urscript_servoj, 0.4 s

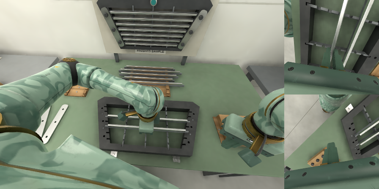R joints -45 147 38 137 111 -57 110, 322 -179 152, -1 1 -100, 16 99 1, 0. L joints 69 31 -90 128 100 -113 62, 306 88 62, 0 -1 -100, 95 33 0, 8. Torso joints 365. Base. Head 23 53. Camera 125 30 544, 56 24 -80, 40 -92 0
servoj([-0.7928, 2.5625, 0.6665, 2.3852, 1.9368, -0.9911, 1.9242]) # right
rq_move(255) # right
servoj([1.2060, 0.5470, -1.5705, 2.2284, 1.7514, -1.9730, 1.0792]) # left
rq_move(236) # left
set_torso([0.365])
set_base([0.000, 0.000, 0.0000])
set_head([0.4076, 0.9195])

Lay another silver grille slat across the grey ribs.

servoj([1.1813, 0.5396, -1.5779, 2.2030, 1.7195, -1.9629, 1.0582]) # left
rq_move(255) # left
set_base([0.000, 0.000, 0.0003])
set_head([0.4065, 0.9195])
